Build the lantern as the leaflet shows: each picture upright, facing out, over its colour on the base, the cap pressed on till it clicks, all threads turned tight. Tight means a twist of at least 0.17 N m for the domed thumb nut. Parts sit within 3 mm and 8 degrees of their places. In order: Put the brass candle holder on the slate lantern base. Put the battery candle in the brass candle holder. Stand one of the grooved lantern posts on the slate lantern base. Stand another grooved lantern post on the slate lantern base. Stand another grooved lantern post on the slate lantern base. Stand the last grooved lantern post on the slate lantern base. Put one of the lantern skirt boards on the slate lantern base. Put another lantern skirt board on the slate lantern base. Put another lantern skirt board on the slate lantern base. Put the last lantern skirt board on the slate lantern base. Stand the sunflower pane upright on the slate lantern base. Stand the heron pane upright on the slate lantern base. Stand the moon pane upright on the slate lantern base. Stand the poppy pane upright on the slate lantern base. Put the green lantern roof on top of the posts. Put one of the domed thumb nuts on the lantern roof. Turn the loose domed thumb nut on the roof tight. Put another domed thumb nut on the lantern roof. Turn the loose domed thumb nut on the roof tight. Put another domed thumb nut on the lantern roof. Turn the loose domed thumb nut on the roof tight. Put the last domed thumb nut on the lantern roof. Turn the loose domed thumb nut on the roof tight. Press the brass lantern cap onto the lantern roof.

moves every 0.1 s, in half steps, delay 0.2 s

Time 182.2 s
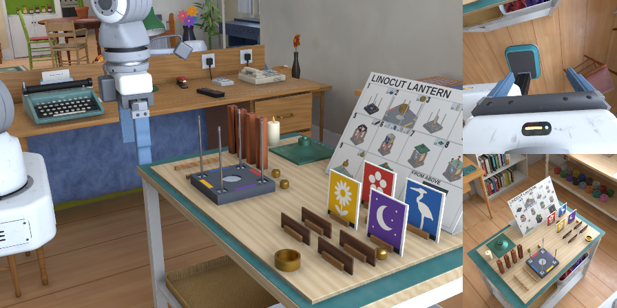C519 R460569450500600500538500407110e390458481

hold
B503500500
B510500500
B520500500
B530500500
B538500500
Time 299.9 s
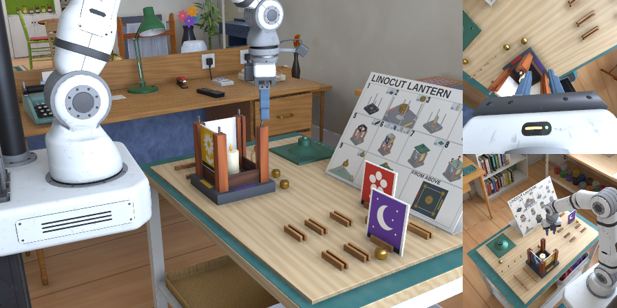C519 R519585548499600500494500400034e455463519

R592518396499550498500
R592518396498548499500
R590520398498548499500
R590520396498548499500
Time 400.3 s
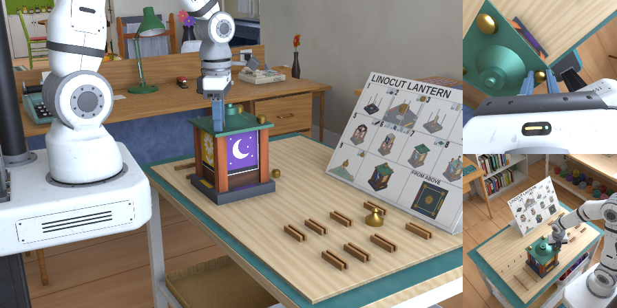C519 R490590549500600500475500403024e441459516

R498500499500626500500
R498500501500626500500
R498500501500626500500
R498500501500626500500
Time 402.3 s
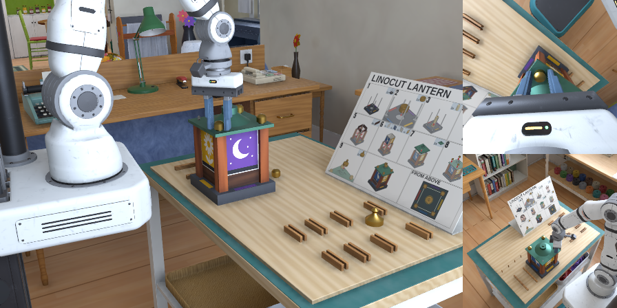C519 R490590549500600500401500514032e441459516

R498500501500376500500
R501500502500376500500
R500500500500376500500
R500500500500376500500
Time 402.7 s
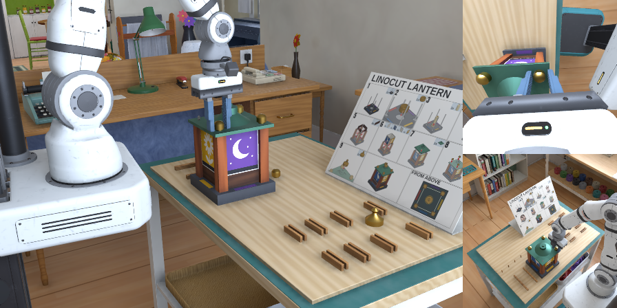C519 R489590549500600500419500441032e441459516

R500500500500376500500
R500498500500374500500
R500498500498376501500
R500500500498376501500
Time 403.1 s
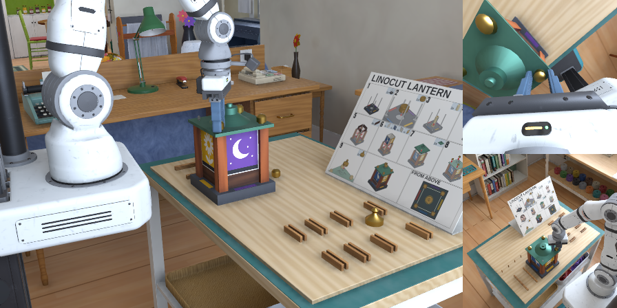C519 R489591549500600500495500400032e441459516

R500500500500376500500
R500500500501376502500
R499500498500376500500
R500500500500376500500
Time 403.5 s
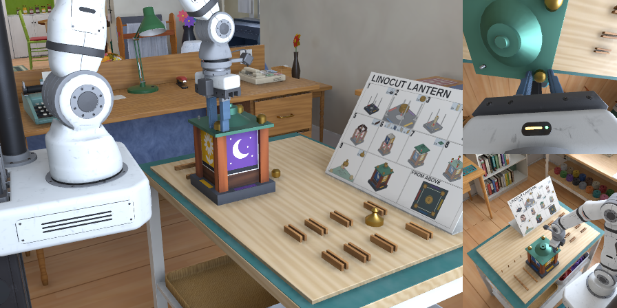C519 R490590549500600500574500433032e441459516

R500500500500374500500
R500500500500374500500
R500500500500376500500
R500500500500376500500
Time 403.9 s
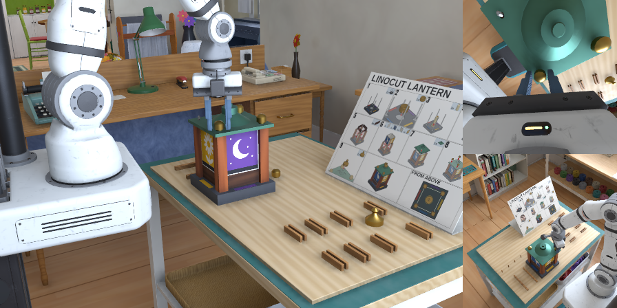C519 R490590549500600499599501516032e441459516

R500498500500384500482
R500500500500426500500
R500500500500470500500
hold
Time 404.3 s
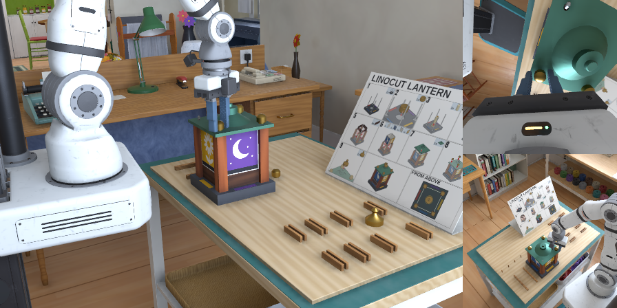C519 R490590549500600499555501584032e441459516

hold
hold
R499498498500508500500
R499500498500550500500
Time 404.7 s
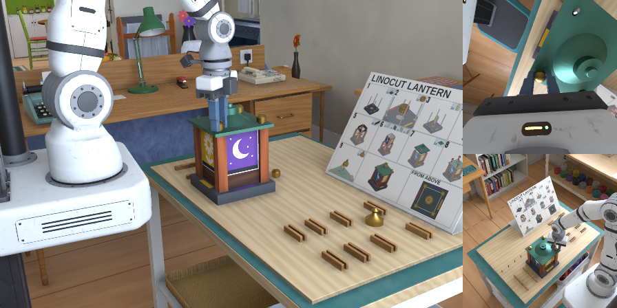C519 R490591549500600499550501587023e441459516

R499500498500594500500
R499500498500620500500
R499500498500624500500
R499500498500626500500
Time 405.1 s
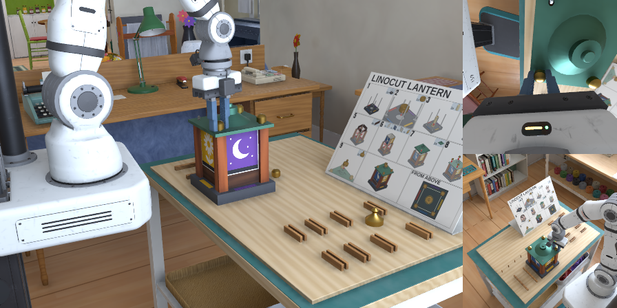C519 R490591549500600499582501557023e441459516

R499500498500626500500
R499500498500626500500
R499500498500624500500
R499500498500624500500
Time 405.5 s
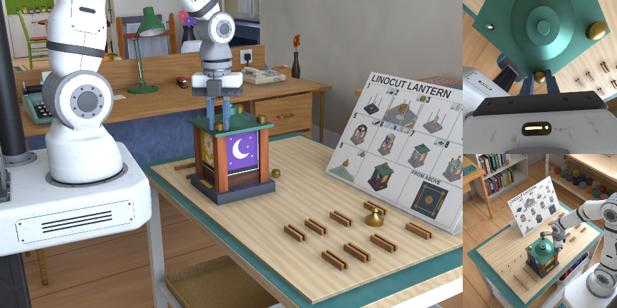C519 R490591549499600500592500462023e441459516

R498500499500626500500
R498500499498626501500
R498500499498624501500
R498500499500624500500
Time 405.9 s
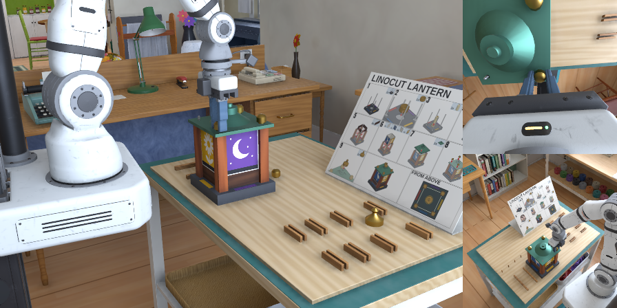C519 R490591549500600500539500408023e441459516

R498500499500624500500
R498500499498626501500
R498500499498626501500
R498500499498624501500
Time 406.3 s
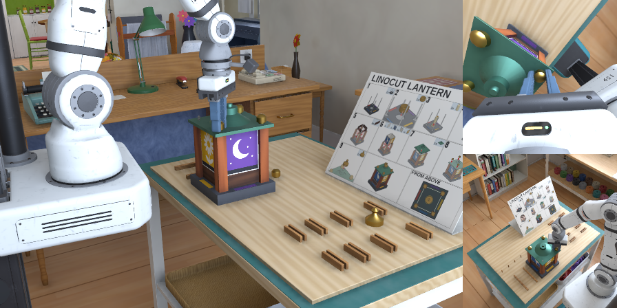C519 R490591549500600500454500411023e441459516

R498500501500624500500
R498500501500624500500
R498500501500624500500
R498500501500624500500
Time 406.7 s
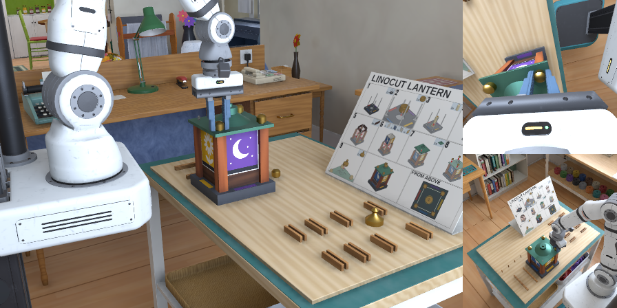C519 R490591549500600500402500480023e441459516

R500500500500618500500
R500500500500576500500
R500500500500530500500
hold
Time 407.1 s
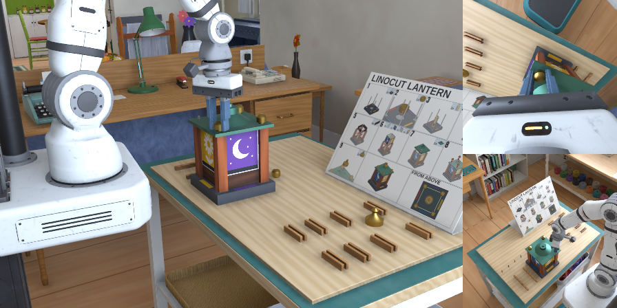C519 R490591549500600500420500560023e441459516

hold
R500500500500500500510
R500500500500500500508
hold
hold
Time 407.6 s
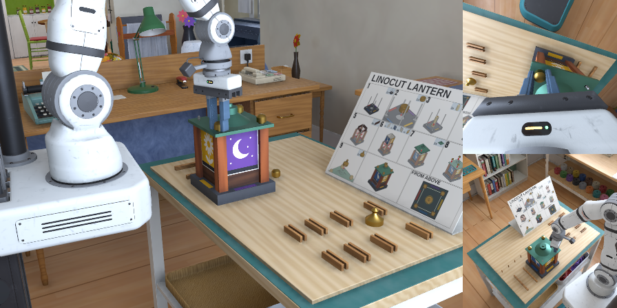C519 R490591549500600500423500564023e441459516

R500500500500492500500
R500500500500452500500
R500500500500410500500
R500498500500388500500
